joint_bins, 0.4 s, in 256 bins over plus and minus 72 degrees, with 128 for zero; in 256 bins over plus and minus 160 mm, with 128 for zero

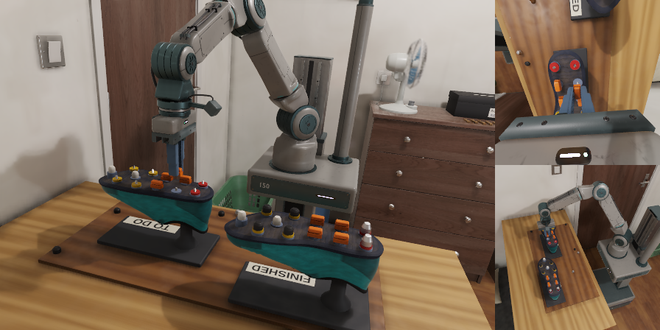R joints 46 32 40 89 -22 67 -94, 567 -171 1044, -1 0 -100, 100 4 -1, 12. Torso joints 517. Base. Camera 1203 183 1334, -89 -27 -36, -31 95 6

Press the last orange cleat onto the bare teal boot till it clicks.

127 131 126 132 126 122 130 0 128 128 128 128
